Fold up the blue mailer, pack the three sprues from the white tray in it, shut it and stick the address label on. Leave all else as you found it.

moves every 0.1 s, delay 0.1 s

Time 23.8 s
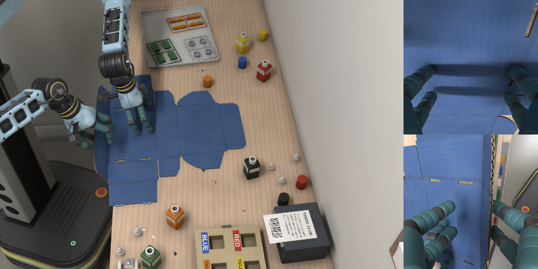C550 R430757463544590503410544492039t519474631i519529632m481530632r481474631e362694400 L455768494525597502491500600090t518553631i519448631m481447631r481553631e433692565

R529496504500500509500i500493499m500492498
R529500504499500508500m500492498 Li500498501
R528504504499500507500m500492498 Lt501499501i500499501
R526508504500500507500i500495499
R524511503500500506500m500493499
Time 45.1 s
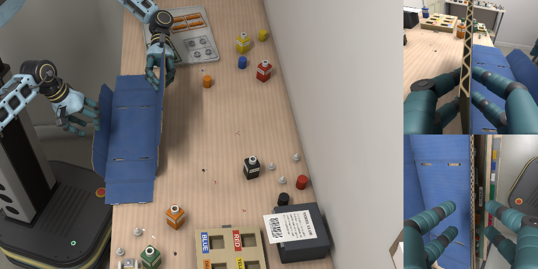C550 R420751471540591502409540495034t519475631i519525631m481525631r481475631e361696403 L468747507501527404401486495000t518506630i519493630m481493631r481506631e410694592

hold
R499499500
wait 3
Lt500480489r500466474
hold
hold
R508497479500500505500t500511500i500490500m500489500r500510500
R518493458499500510500t500505499i500491498m500491498r500509498
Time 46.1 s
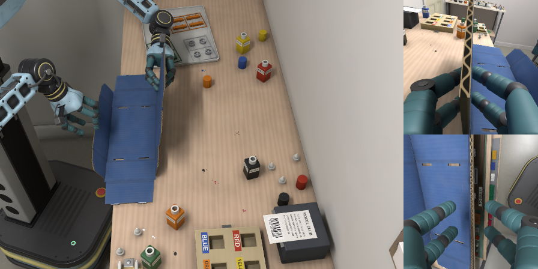C550 R420751471540592502409540495034t519475631i519525631m481525631r481475631e361696403 L468747507501527404401486495000t518506630i519494630m481493631r481506631e410694593

R527490442499500514500t500503500i500496500m500497500r500504500 Li500532476
R530489437500501516500t500504500i500495500m500496500r500504500
R530491442503504514500t500503501r500503501
R529495450505507511500t500504500
R527502462509512507500t500504499i500492498m500493498r500508498
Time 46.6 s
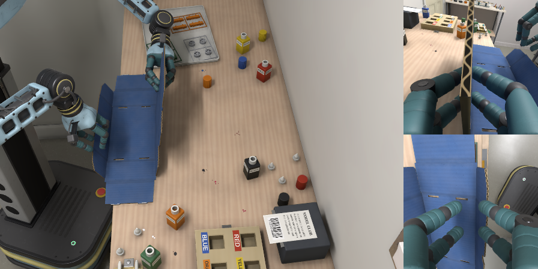C550 R429748451524597502403524496017t519483631i519516631m481517631r481483631e365687394 L468747507501527404401486495000t518506630i519494630m481493631r481506631e410694592

R525508471512516504500t500512495i500481492m500481492r500519492
R525513478514519501500t500503499i500495498m500495498r500505498
R525515481515520500500t500497502i500506502m500505502r500495502
R525516482515521499500
R525515482515521499500
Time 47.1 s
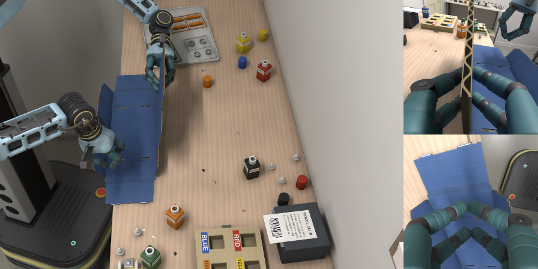C550 R439751440518598511403516517000t519490629i519505628m481507628r481493628e365685392 L468747507501527404401486495000t518506630i519494630m481493631r481506631e409694593

R524515482515521499500
R524516482515521499500
R525516483514520499500
R529516483513519499500
R537515486511515499500
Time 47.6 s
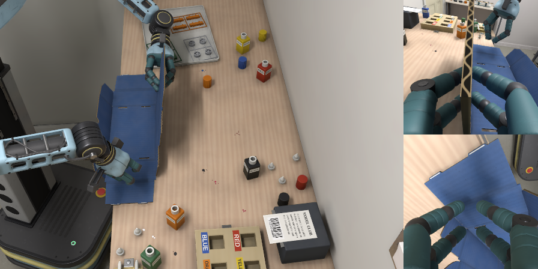C550 R450758433525593527413509549013t519485631i519514631m481515631r481486631e366687395 L468747507501527404401486495000t518506630i519494630m481493631r481506631e409694593

R546514488509510499500 Lt500481490i500532475r500466473
R547511493506505500500
R543509499504502500500
R536507508504501500500
R530506517505500500500
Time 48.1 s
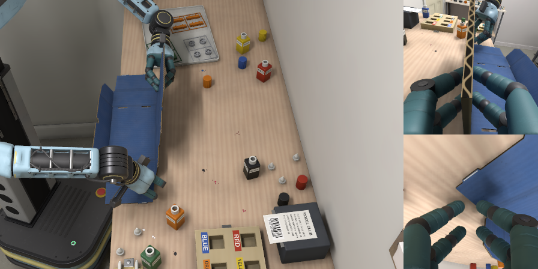C550 R467764428529589535421501561013t519485631i519515631m481515631r481486631e379690403 L468747507501527404401486495000t518506631i519494630m481493631r481506631e409694593

R521504521506500499500
R511502521507500499500
R499501520508500500500
R491500518509500500500
R484499512508500500500
